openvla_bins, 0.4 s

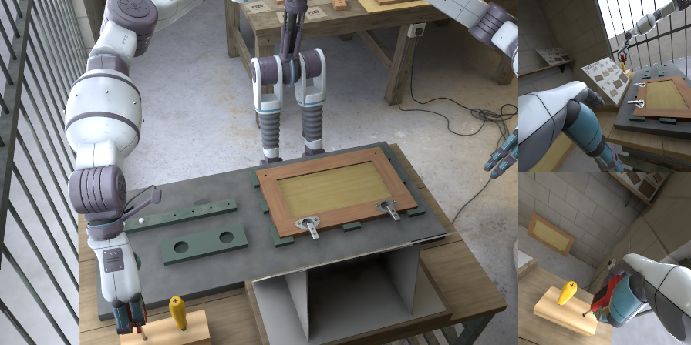R -245 264 944, -1 70 71, 21 70 -68, 36, tips 21 29 153, 30 85 154, 6 87 154. L 628 -33 1257, -42 68 60, 59 -30 75, 119, tips 21 14 152, 30 -130 154, 6 -130 154. Base. Camera 1078, 0 -69 -72

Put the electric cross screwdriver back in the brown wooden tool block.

128 146 146 128 128 128 45 128 128 128 128 128 128 128 128 128 128 128 128 128 128 128 255 128 128 128 128 128 128 128 128 128 128 128 128
